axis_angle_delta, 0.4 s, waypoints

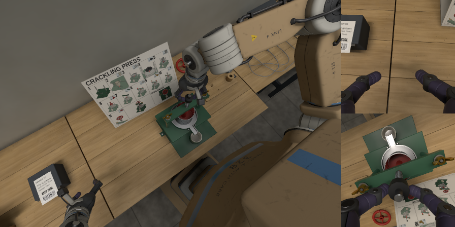R 368 -127 306, -1 0 -100, 55 84 -1, 26, tips 0 -20 146, 0 22 146. L 394 370 200, 50 -4 -87, -7 -100 0, 52, tips 0 35 146, 0 -34 147. Base. Camera 232 109 855, 24 -24 -94, -69 -73 1

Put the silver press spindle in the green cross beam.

right position: 0.0 0.0 -0.1; rotation: 0.00 0.00 -1.00 43.7; gripper: 1.1; thumb: 0.0 1.6 -0.6; index: 0.0 -2.3 -0.9
left position: 0.0 0.0 0.0; gripper: 5.3; thumb: 0.0 0.0 0.0; index: 0.0 -0.1 0.0
base: 0.0 0.0 0.0
